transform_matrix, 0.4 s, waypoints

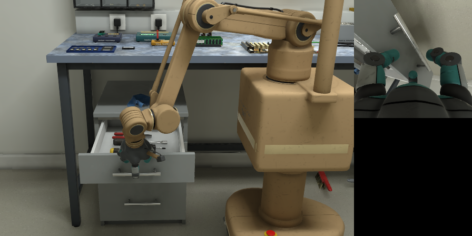R 570 120 72, 0 -46 -89, 87 44 -23, 60, tips 0 -40 120, 35 20 120, -35 20 120. Camera 491 1389 709, -4 -94 -35, -100 4 1
matrix: -0.501 0.866 -0.001 0.570 0.769 0.444 -0.460 0.120 -0.398 -0.231 -0.888 0.072; gripper: 0.060; thumb: 0.000 -0.040 0.120; index: 0.035 0.020 0.120; middle: -0.035 0.020 0.120

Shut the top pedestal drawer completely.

matrix: -0.502 0.865 -0.001 0.570 0.770 0.446 -0.457 0.117 -0.395 -0.230 -0.890 0.061
